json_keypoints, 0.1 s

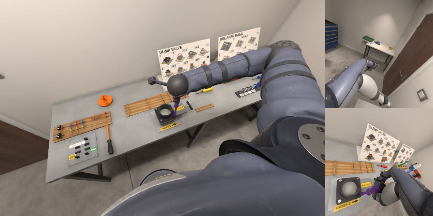R 436 -238 1120, -2 0 -100, 75 -67 -1, 20, tips 16 28 124, 24 60 125, 7 65 124, -11 43 56, -22 42 51. L 398 404 1463, 74 40 -54, 48 -88 0, 96, tips 15 12 123, 21 -106 124, 4 -106 125, -13 -107 122, -28 -104 102. Base. Head -22 57. Camera 114 -27 1613, 50 -21 -84, -38 -92 0
{"right": {"points": [438.3, -237.1, 1239.6, 420.9, -224.3, 1119.9, 450.9, -251.1, 1119.4], "thumb": [16.3, 27.6, 124.1], "index": [24.4, 60.5, 125.0], "middle": [6.9, 65.1, 124.3], "ring": [-10.5, 43.3, 55.7], "little": [-22.0, 41.5, 50.7]}, "left": {"points": [309.0, 355.4, 1528.2, 425.5, 352.9, 1463.4, 369.9, 454.7, 1463.4], "thumb": [15.1, 12.0, 123.1], "index": [21.1, -105.7, 124.2], "middle": [4.0, -106.2, 125.3], "ring": [-12.5, -106.9, 121.5], "little": [-28.1, -104.4, 102.2]}, "base": [0.0, 0.0, 0.000], "head": [-0.390, 1.000]}

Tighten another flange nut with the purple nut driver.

{"right": {"points": [436.4, -235.4, 1240.5, 422.4, -232.9, 1120.7, 446.9, -239.1, 1120.4], "thumb": [18.6, 52.8, 115.1], "index": [22.0, 49.6, 121.3], "middle": [6.2, 51.4, 118.5], "ring": [-10.7, 43.6, 55.5], "little": [-21.4, 41.1, 51.6]}, "left": {"points": [309.5, 355.4, 1527.9, 425.9, 352.9, 1463.1, 370.4, 454.7, 1463.2]}, "head": [-0.388, 0.998]}
